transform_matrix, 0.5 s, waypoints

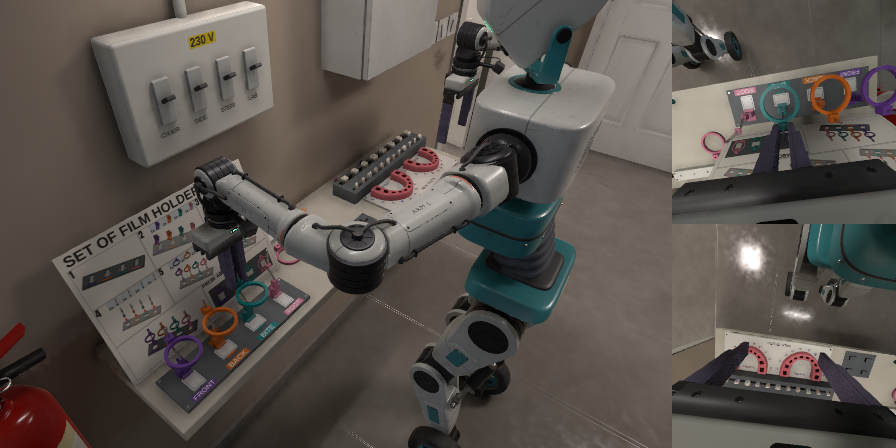R 290 -200 222, 0 0 -100, 0 100 0, 128. L 431 535 119, 0 0 -100, 3 100 0, 15. Base. Camera -111 930 795, 45 -63 -63, -81 -59 2
right matrix: -1.000 0.000 0.000 0.290 0.000 1.000 0.001 -0.200 0.000 0.001 -1.000 0.222; gripper: 0.128
left matrix: -1.000 0.026 0.001 0.431 0.026 1.000 -0.001 0.535 -0.001 -0.001 -1.000 0.119; gripper: 0.015
base: 0.000 0.000 0.000

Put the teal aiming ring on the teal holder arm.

left matrix: -1.000 0.026 0.001 0.431 0.026 1.000 0.005 0.535 -0.001 0.005 -1.000 0.119; gripper: 0.025
